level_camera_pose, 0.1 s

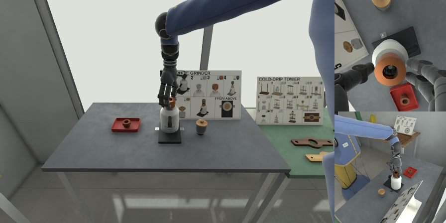R 11 397 720, 0 100 0, -44 0 -90, 63, tips 0 -43 176, 15 42 178, -15 42 178. Base. Camera 585, 0 54 84, 100 0 0
R503599430500600500456500410063t500500500i500500500m500500500 B500500500

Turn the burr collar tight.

R503599430500600500499500400064m500501500
